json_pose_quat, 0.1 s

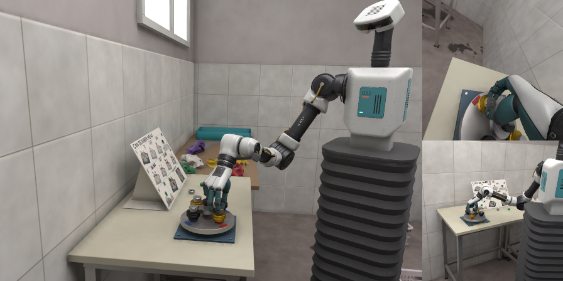R 505 -356 946, -1 0 -100, 100 7 -1, 23, tips 14 28 124, 24 66 125, 6 66 125, -10 40 60, -21 40 54. Base. Camera 1339 199 1379, -80 -57 -20, -58 81 2
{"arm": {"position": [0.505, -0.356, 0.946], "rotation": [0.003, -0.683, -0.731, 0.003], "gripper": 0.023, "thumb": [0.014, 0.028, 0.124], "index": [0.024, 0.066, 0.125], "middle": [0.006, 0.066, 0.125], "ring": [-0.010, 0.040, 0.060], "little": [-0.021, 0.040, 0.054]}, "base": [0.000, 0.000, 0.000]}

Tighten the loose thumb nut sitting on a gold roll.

{"arm": {"rotation": [0.004, -0.839, -0.544, 0.002], "gripper": 0.008, "thumb": [0.015, 0.037, 0.122], "index": [0.023, 0.060, 0.124], "middle": [0.006, 0.062, 0.123], "ring": [-0.010, 0.041, 0.057], "little": [-0.021, 0.041, 0.052]}}
